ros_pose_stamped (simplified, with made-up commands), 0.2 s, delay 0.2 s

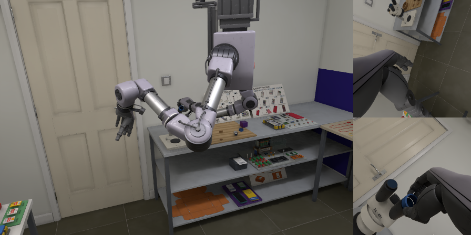R 374 -429 1094, 44 -66 -61, 59 -30 75, 28, tips 15 25 124, 22 67 125, 5 69 125, -12 42 56, -28 40 51. L 451 359 1212, 34 25 -90, -12 97 23, 96, tips 15 12 123, 26 -106 124, 5 -106 125, -16 -106 122, -40 -102 103. Base. Camera -36 1293 1639, 24 -91 -33, -97 -24 -5
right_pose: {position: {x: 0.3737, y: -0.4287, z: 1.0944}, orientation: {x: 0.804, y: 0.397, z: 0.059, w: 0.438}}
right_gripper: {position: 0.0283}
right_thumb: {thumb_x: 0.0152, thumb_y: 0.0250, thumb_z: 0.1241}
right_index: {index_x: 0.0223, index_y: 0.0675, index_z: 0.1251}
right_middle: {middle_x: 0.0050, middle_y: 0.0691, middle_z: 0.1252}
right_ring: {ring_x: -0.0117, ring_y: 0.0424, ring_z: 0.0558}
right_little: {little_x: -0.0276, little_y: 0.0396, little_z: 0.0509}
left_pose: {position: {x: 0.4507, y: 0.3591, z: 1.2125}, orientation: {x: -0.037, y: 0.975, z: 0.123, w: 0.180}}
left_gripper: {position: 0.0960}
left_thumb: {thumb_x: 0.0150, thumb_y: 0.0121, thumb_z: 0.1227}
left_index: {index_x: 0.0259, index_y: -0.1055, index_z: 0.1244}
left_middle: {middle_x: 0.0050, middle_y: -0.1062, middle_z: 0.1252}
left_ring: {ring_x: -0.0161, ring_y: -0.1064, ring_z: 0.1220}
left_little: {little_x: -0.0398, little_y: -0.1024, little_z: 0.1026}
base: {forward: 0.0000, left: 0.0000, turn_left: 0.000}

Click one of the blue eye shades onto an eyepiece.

right_pose: {position: {x: 0.3763, y: -0.4323, z: 1.0936}, orientation: {x: 0.820, y: 0.403, z: 0.057, w: 0.401}}
right_gripper: {position: 0.0135}
right_thumb: {thumb_x: 0.0197, thumb_y: 0.0646, thumb_z: 0.1065}
right_index: {index_x: 0.0203, index_y: 0.0456, index_z: 0.1172}
right_middle: {middle_x: 0.0050, middle_y: 0.0465, middle_z: 0.1152}
right_ring: {ring_x: -0.0116, ring_y: 0.0420, ring_z: 0.0561}
right_little: {little_x: -0.0274, little_y: 0.0397, little_z: 0.0509}
left_pose: {position: {x: 0.4506, y: 0.3591, z: 1.2124}, orientation: {x: -0.037, y: 0.975, z: 0.123, w: 0.181}}
left_gripper: {position: 0.0957}
left_thumb: {thumb_x: 0.0149, thumb_y: 0.0122, thumb_z: 0.1227}
left_index: {index_x: 0.0255, index_y: -0.1062, index_z: 0.1242}
left_middle: {middle_x: 0.0050, middle_y: -0.1063, middle_z: 0.1251}
left_ring: {ring_x: -0.0166, ring_y: -0.1064, ring_z: 0.1221}
left_little: {little_x: -0.0397, little_y: -0.1025, little_z: 0.1025}
